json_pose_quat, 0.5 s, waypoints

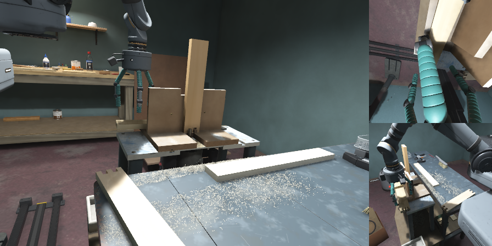R 469 343 90, -1 -1 -100, 83 -55 0, 118. Camera 284 -440 265, 43 86 -27, 90 -42 8
{"arm": {"position": [0.469, 0.343, 0.090], "rotation": [0.003, 0.880, 0.474, -0.005], "gripper": 0.118}}

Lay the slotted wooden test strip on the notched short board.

{"arm": {"position": [0.470, 0.347, 0.047], "rotation": [0.000, 0.881, 0.473, 0.000]}}
